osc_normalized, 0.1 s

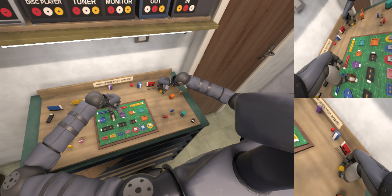R 605 -123 33, 0 0 -100, 94 34 0, 6, tips 15 31 125, 16 60 125, 7 44 64, -10 41 57, -21 41 51. L 512 205 79, 0 2 -100, -72 69 2, 16, tips 14 -25 124, 15 -70 125, 7 -43 74, -10 -40 66, -21 -39 60. Camera 78 252 739, 55 -29 -78, -34 -93 11

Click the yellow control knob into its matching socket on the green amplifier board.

[0.000, 0.002, 0.000, 0.000, 0.000, 0.001, 1.00, 0.000, 0.000, 0.000, 0.000, 0.000, 0.000, 0.000, 0.000, 0.000, 0.000, 0.000, 0.000, 0.000, 0.000, 0.000, 0.000, 0.001, 0.038, 0.000, 0.000, 0.001, 0.65, 0.000, 0.000, 0.000, 0.000, 0.000, 0.000, 0.000, 0.000, 0.000, 0.000, 0.000, 0.000, 0.000, 0.000, 0.000]
